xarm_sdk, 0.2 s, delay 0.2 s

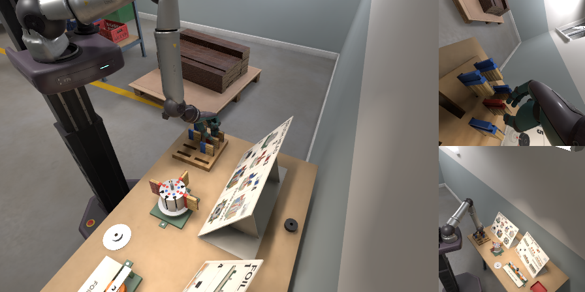R 414 334 940, 47 14 -87, -29 96 0, 20, tips 15 29 124, 24 64 126, 7 65 125, -10 40 66, -21 39 60. Base. Camera 925 -215 1625, -46 54 -71, 74 67 3
arm.set_servo_cartesian([414.4, 334.1, 939.7, 179.9, 29.4, -163.3])
arm.set_gripper_position(181)
arm.move_thumb(15.3, 29.1, 124.4)
arm.move_index(23.8, 64.5, 125.8)
arm.move_middle(6.6, 64.7, 125.4)
arm.move_ring(-9.8, 40.4, 66.0)
arm.move_little(-21.0, 39.4, 59.9)
base.move(0.0, 0.0, 0.0)

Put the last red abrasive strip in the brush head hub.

arm.set_servo_cartesian([423.4, 337.6, 922.9, 179.8, 29.4, -163.3])
arm.set_gripper_position(32)
arm.move_thumb(15.3, 36.6, 124.5)
arm.move_index(23.9, 54.3, 125.9)
arm.move_middle(6.6, 55.8, 125.4)
arm.move_little(-21.7, 39.5, 59.5)
